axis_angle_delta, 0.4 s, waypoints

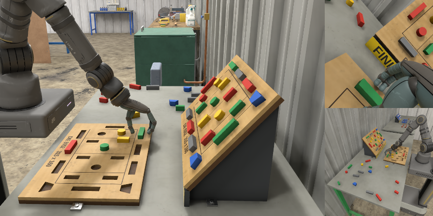R 459 -47 34, 5 0 -100, 100 3 5, 39, tips 12 11 104, 18 63 105, 3 63 105. Base. Camera 564 -933 433, -4 94 -34, 100 4 -1

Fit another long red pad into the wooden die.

position: -0.6 5.4 3.5; rotation: -0.01 0.02 1.00 6.2; gripper: 3.7; thumb: 0.0 0.4 0.0; index: 0.0 0.0 0.0; middle: 0.0 0.0 0.0
base: 0.0 0.0 0.0
